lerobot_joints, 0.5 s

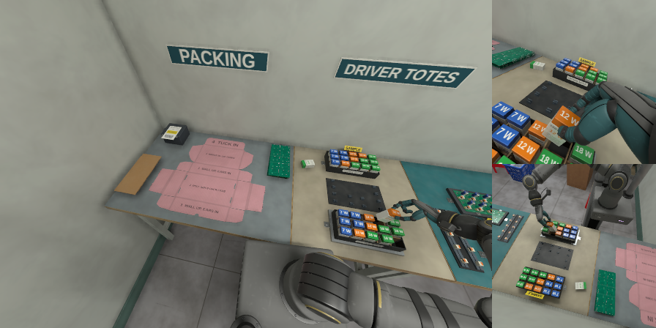R joints 108 70 63 77 -12 63 -46, 332 -363 141, 5 53 -85, 100 -8 0, 13, tips 13 21 104, 13 56 106, 6 37 60. Torso joints 540. Base. Camera 14 166 753, 62 7 -78, 12 -99 0
{"j1.pos": 108.1, "j2.pos": 69.9, "j3.pos": 63.3, "j4.pos": 77.2, "j5.pos": -11.7, "j6.pos": 62.9, "j7.pos": -46.3, "grip.pos": 17, "thumb_x.pos": 12.7, "thumb_y.pos": 20.5, "thumb_z.pos": 104.2, "index_x.pos": 12.6, "index_y.pos": 56.4, "index_z.pos": 105.6, "middle_x.pos": 5.6, "middle_y.pos": 36.7, "middle_z.pos": 59.8, "t1.pos": 540.5, "forward.pos": 0.0, "left.pos": 0.0, "turn_left.pos": 0.0}

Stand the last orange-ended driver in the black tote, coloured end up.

{"j1.pos": 109.2, "j2.pos": 66.9, "j3.pos": 63.5, "j4.pos": 81.5, "j5.pos": -13.4, "j6.pos": 58.4, "j7.pos": -46.5, "grip.pos": 0, "thumb_x.pos": 12.7, "thumb_y.pos": 27.5, "thumb_z.pos": 103.2, "index_x.pos": 13.6, "index_y.pos": 49.4, "index_z.pos": 103.6, "middle_x.pos": 5.6, "middle_y.pos": 36.7, "middle_z.pos": 57.8, "t1.pos": 540.6, "forward.pos": -0.1, "left.pos": -0.1, "turn_left.pos": 0.0}
